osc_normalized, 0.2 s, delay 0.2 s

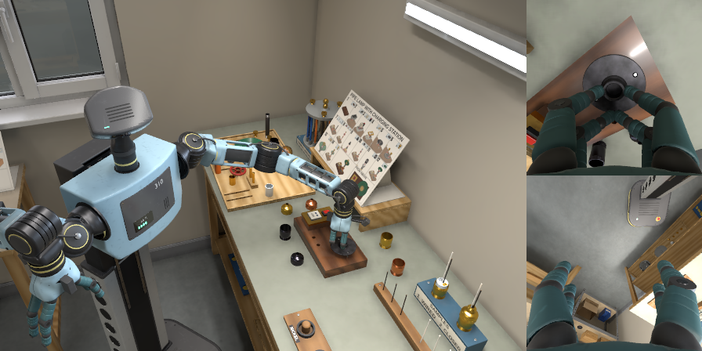R 271 -389 425, 0 0 -100, 0 100 0, 112, tips 19 -66 131, 19 66 131, -19 66 131, -19 -66 131. L 546 420 76, -1 2 -100, 26 -97 -2, 23, tips 19 19 130, 19 -20 131, -19 -5 125, -19 6 126. Base. Camera 895 -659 1175, -42 69 -59, 85 52 0

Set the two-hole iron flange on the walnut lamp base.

[0.000, 0.000, 0.000, 0.000, 0.000, 0.000, -1.00, 0.000, 0.000, 0.000, 0.000, 0.000, 0.000, 0.000, 0.000, 0.000, 0.000, 0.000, 0.000, 0.000, 0.001, -0.031, 0.000, 0.000, 0.000, 0.84, 0.000, 0.000, 0.000, 0.000, 0.000, 0.000, 0.000, 0.000, 0.000, 0.000, 0.000, 0.000, 0.000, 0.000, 0.000]
